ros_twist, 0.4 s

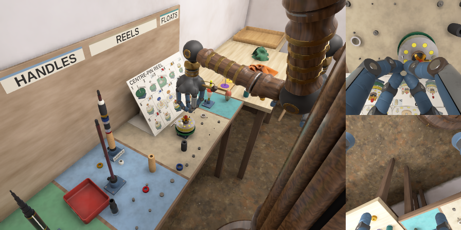R 505 7 185, 0 0 -100, 0 100 0, 195, tips 0 -110 179, 109 0 179, 0 109 179, -109 0 179. L 415 482 139, 0 0 -100, -87 -50 0, 8, tips 0 15 178, 14 0 179, 0 -13 179, -14 0 179. Base. Camera -391 301 764, 74 24 -63, 31 -95 0

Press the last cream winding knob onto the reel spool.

right_twist: {linear: {x: 0.000, y: 0.000, z: 0.000}, angular: {x: 0.00, y: 0.00, z: 0.00}}
right_gripper: {position: 0.195}
right_thumb: {thumb_x: 0.000, thumb_y: 0.000, thumb_z: 0.000}
right_index: {index_x: 0.000, index_y: 0.000, index_z: 0.000}
right_middle: {middle_x: 0.000, middle_y: 0.000, middle_z: 0.000}
right_ring: {ring_x: 0.000, ring_y: 0.000, ring_z: 0.000}
left_twist: {linear: {x: 0.004, y: -0.005, z: -0.069}, angular: {x: 0.00, y: 0.00, z: 0.00}}
left_gripper: {position: 0.000}
left_thumb: {thumb_x: 0.000, thumb_y: 0.000, thumb_z: 0.000}
left_index: {index_x: 0.000, index_y: 0.000, index_z: 0.000}
left_middle: {middle_x: 0.000, middle_y: 0.000, middle_z: 0.000}
left_ring: {ring_x: 0.000, ring_y: 0.000, ring_z: 0.000}
cmd_vel: {linear: {x: 0.000, y: 0.000}, angular: {z: 0.000}}
